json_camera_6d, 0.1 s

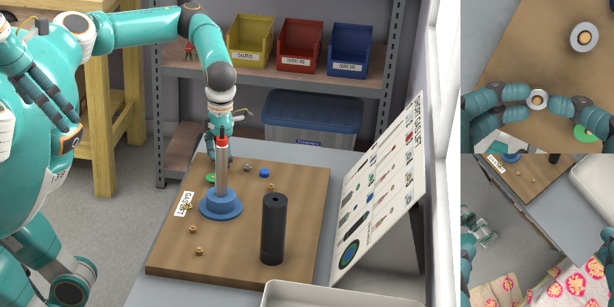R -302 -75 1260, 38 69 61, 62 30 -72, 126, tips 0 -75 146, 12 74 147, -12 74 147. L -26 24 1884, -2 86 52, 33 49 -81, 15, tips 0 18 129, 12 -14 130, -12 -15 130. Base. Camera 1040, 2 -85 -52
{"right": {"position": [-0.302, -0.075, 1.260], "rotation": [0.684, -0.659, 0.313, 0.621, 0.301, -0.724], "gripper": 0.126, "thumb": [0.000, -0.075, 0.146], "index": [0.012, 0.074, 0.147], "middle": [-0.012, 0.074, 0.147]}, "left": {"position": [-0.026, 0.024, 1.884], "rotation": [0.944, -0.157, 0.292, 0.331, 0.491, -0.806], "gripper": 0.015, "thumb": [0.000, 0.018, 0.129], "index": [0.012, -0.014, 0.130], "middle": [-0.012, -0.015, 0.130]}, "base": [0.000, 0.000, 0.000]}

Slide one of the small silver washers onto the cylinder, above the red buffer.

{"right": {"position": [-0.302, -0.075, 1.260], "rotation": [0.684, -0.659, 0.313, 0.621, 0.301, -0.724], "gripper": 0.126, "thumb": [0.000, -0.075, 0.146], "index": [0.012, 0.074, 0.147], "middle": [-0.012, 0.074, 0.147]}, "left": {"position": [-0.026, 0.024, 1.884], "rotation": [0.944, -0.157, 0.292, 0.331, 0.491, -0.806], "gripper": 0.012, "thumb": [0.000, 0.016, 0.128], "index": [0.012, -0.013, 0.130], "middle": [-0.012, -0.013, 0.129]}, "base": [0.000, 0.000, 0.000]}
